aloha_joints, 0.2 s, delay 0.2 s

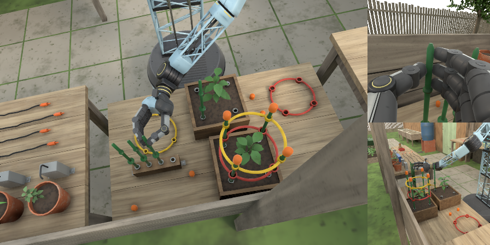R joints -39 103 -52 94 -131 55 -46, 904 -134 358, 94 -35 0, -35 -94 1, 6, tips 0 -15 176, 30 15 178, 0 14 178, -30 14 178. Torso joints 753. Base. Camera 1237 57 1158, -43 -6 -90, 8 99 -11
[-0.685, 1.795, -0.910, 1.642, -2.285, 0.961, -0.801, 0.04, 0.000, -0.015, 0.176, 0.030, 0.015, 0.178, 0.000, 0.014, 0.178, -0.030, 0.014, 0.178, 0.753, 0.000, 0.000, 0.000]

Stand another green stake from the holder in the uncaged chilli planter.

[-0.718, 1.690, -0.961, 1.768, -2.401, 0.953, -0.729, 0.00, 0.000, 0.006, 0.166, 0.030, 0.002, 0.174, 0.000, 0.002, 0.174, -0.030, 0.005, 0.174, 0.753, 0.000, 0.000, 0.000]
